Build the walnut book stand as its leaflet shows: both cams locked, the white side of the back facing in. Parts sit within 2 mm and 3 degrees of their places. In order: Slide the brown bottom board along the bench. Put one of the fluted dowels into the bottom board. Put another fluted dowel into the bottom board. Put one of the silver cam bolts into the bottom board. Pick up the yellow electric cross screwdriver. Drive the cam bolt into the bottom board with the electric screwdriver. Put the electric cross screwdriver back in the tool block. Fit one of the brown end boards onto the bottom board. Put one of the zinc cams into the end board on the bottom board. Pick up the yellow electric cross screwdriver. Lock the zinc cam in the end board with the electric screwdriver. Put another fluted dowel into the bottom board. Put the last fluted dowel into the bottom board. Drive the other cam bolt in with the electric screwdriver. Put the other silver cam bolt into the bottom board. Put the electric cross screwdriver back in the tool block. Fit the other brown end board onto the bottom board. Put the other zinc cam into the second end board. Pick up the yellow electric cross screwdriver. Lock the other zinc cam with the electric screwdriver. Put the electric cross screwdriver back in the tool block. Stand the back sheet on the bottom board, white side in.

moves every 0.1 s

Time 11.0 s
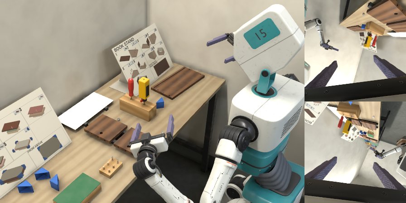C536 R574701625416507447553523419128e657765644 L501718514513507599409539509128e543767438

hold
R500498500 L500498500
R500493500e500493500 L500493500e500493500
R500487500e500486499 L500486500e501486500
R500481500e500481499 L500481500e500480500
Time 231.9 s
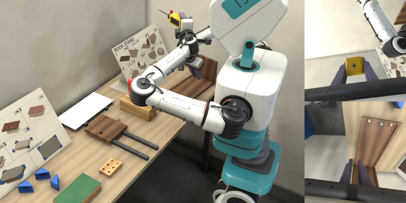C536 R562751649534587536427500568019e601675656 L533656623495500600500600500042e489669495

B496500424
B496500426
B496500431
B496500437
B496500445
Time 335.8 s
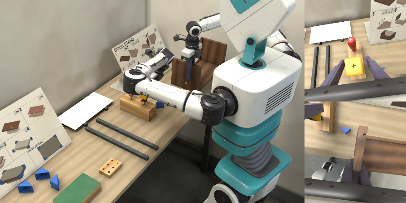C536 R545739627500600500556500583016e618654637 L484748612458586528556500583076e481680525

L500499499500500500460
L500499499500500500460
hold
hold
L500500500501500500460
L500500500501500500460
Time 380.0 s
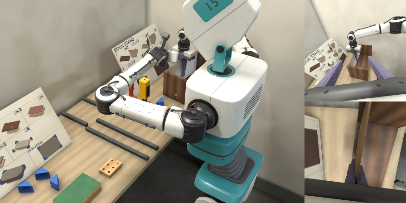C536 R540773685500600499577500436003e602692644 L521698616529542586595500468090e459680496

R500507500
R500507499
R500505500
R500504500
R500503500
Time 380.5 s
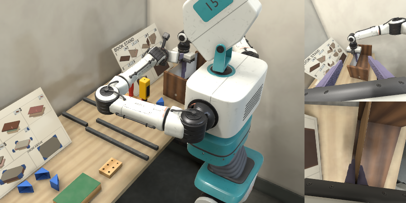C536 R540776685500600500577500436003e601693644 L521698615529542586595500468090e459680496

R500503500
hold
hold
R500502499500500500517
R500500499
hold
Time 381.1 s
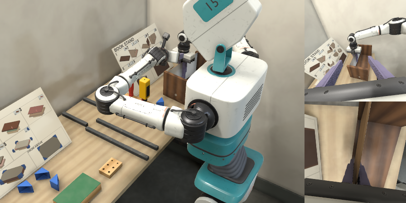C536 R540776685500600500577500436019e601693644 L521698615529542586595500468090e459680496

R500496500
R500481500e502490501
R500464500
R500457500
R500456500
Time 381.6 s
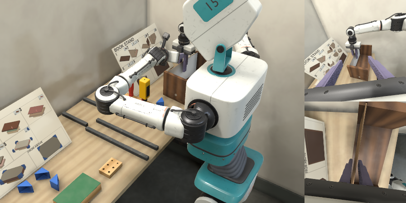C536 R540760685499600500577500436020e603688644 L521698615529542586595500468090e459680496

R501456500
R502456499
R508457495
R514458490
R518459488e517488497
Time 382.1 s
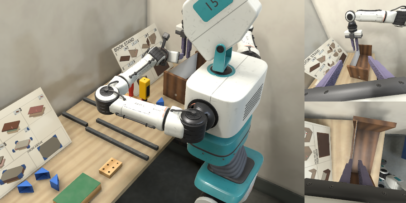C536 R545736682499600500577501436020e608682644 L521698615529542586595500468090e459680496

R517462488e515489497
R511477492e508492498
R504492497e503498499
Re499499500
hold
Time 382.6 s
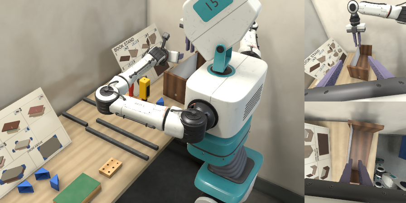C536 R549728679500600500577500436020e612678643 L521698616529542586595500468090e459680496

hold
hold
hold
hold
hold
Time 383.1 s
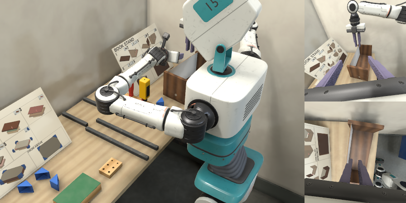C536 R549728679500600500577500436020e612678643 L521698615529542586595500468090e459680496

hold
hold
hold
hold
hold
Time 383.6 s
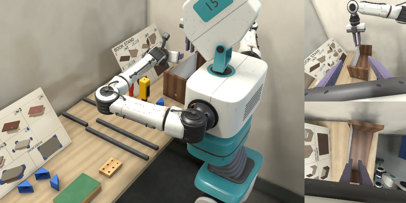C536 R549728679500600500577500436020e612678643 L521698615529542586595500468090e459680496

done
